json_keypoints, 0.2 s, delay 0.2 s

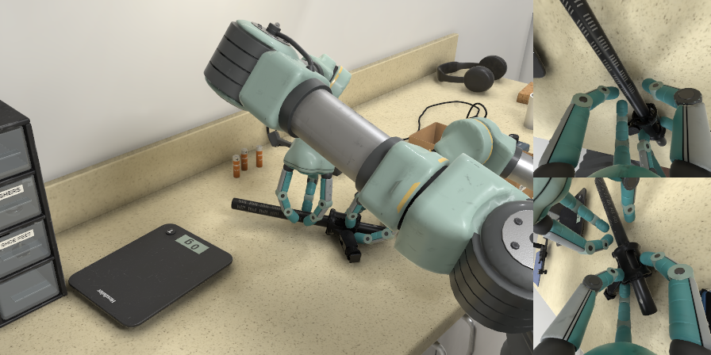R 471 303 945, -4 77 -63, 18 -62 -77, 29, tips 0 -1 145, 38 15 149, -20 17 148. L 493 390 946, -15 12 -98, 95 -24 -18, 30, tips 0 41 147, 12 -7 147, -12 -7 147. Camera -389 438 1514, 87 1 -49, 2 -100 0
{"right": {"points": [475.7, 210.2, 1021.0, 466.2, 318.2, 964.0, 475.0, 288.1, 926.4], "thumb": [0.0, -0.7, 145.0], "index": [38.1, 15.2, 148.9], "middle": [-19.6, 16.8, 148.4]}, "left": {"points": [511.8, 375.6, 1063.3, 517.3, 383.9, 941.1, 469.7, 396.0, 950.0], "thumb": [0.0, 40.7, 146.9], "index": [11.9, -6.8, 146.8], "middle": [-12.4, -7.3, 146.8]}}

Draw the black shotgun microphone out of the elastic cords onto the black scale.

{"right": {"points": [476.1, 209.6, 1018.9, 468.0, 312.9, 956.2, 473.9, 292.1, 930.2], "thumb": [0.0, 10.8, 137.1], "index": [16.0, 8.6, 143.6], "middle": [-14.0, 13.5, 146.7]}, "left": {"points": [510.9, 375.9, 1060.4, 511.1, 385.5, 939.2, 474.2, 394.9, 946.1], "thumb": [0.0, 34.8, 146.9], "index": [7.4, -4.3, 146.8], "middle": [-7.9, -4.8, 146.8]}}
